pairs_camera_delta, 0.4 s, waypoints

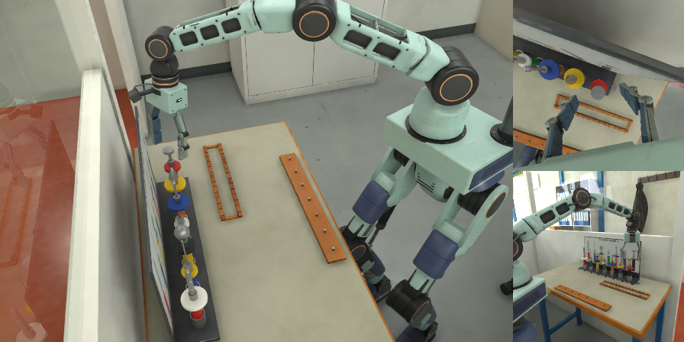R -231 -68 1243, -5 81 59, -75 -42 51, 92. Base. Camera 946, -4 -74 -67

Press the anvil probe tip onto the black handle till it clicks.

position x=+37 y=-81 z=-12 rotation rx=-0.2 ry=+0.2 rz=-0.2 | base forward=+0 left=+0 turn_left=+0.0
